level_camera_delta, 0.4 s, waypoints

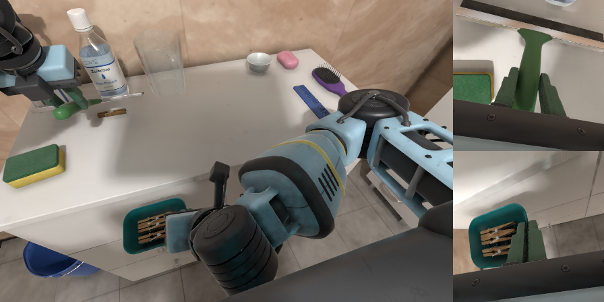R -78 400 159, -42 77 48, 90 32 28, 3. L -315 271 340, -9 95 31, 97 1 26, 30. Camera 1231, 0 78 63, 100 0 0

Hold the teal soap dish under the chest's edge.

R503506502500500500497 L500499500500500500470
